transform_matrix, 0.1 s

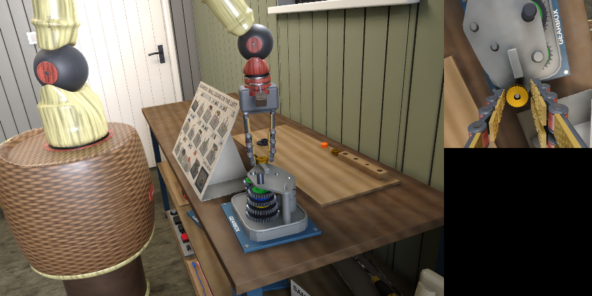R 520 -85 147, -1 1 -100, -100 0 1, 35. Base. Camera 428 -911 494, -1 93 -36, 99 -3 -10
matrix: 0.001 -1.000 -0.008 0.520 -1.000 -0.001 0.007 -0.085 -0.007 0.008 -1.000 0.147; gripper: 0.035
base: 0.000 0.000 0.000

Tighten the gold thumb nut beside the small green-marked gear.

matrix: 0.192 -0.981 -0.004 0.521 -0.981 -0.192 0.005 -0.085 -0.006 0.003 -1.000 0.147; gripper: 0.024
